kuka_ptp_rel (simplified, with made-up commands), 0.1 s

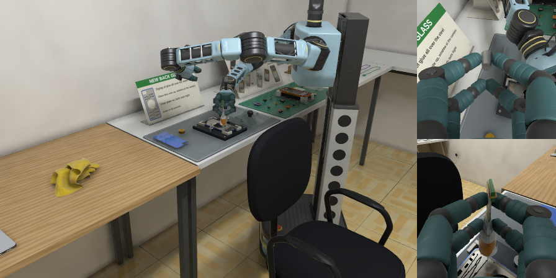R joints 58 10 -87 83 136 -16 10, 413 246 119, 0 99 -17, 100 0 0, 0, tips 19 -4 129, 19 9 129, -19 12 129, -19 -10 129. L joints 107 34 -130 51 1 91 157, 553 172 240, -24 -84 -48, -94 33 -11, 10, tips 18 13 130, 19 -13 130, -19 -6 131, -19 5 131. Torso joints 662. Base. Camera 301 1733 685, 11 -90 -43, -99 -12 0

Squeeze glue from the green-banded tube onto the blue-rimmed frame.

R: PTP_REL {A1 0.03, A2 0.31, A3 0.01, A4 0.31, A5 -0.03, A6 -0.01, A7 0.08}
L: GRIP(0.0)
